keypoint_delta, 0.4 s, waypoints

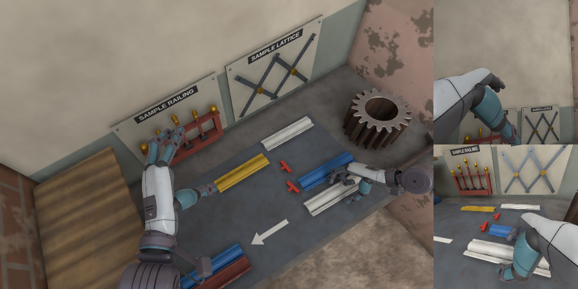R 301 982 343, -52 82 -26, -46 -1 89, 43, tips 22 14 149, 22 101 150, 9 55 93. L -130 490 253, 37 54 75, 43 62 -66, 119, tips 21 14 152, 30 -130 154, 6 -130 154. Camera 1017, -14 85 50, 99 16 0

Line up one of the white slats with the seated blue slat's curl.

R500516501498500503502500495t500502497i500498497m500499500 L500500501500500499501501500t500500500i500500500m500500500
